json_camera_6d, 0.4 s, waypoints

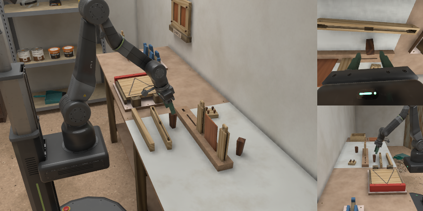R 56 14 1483, 30 76 58, -40 -45 80, 56. Base. Camera 864, -1 -87 -50
{"arm": {"position": [0.056, 0.014, 1.483], "rotation": [-0.865, 0.473, -0.168, -0.402, -0.453, 0.796], "gripper": 0.056}, "base": [0.000, 0.000, 0.000]}

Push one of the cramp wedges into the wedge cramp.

{"arm": {"position": [0.070, 0.050, 1.512], "rotation": [-0.863, 0.477, -0.164, -0.402, -0.454, 0.795], "gripper": 0.056}, "base": [0.000, 0.000, 0.000]}
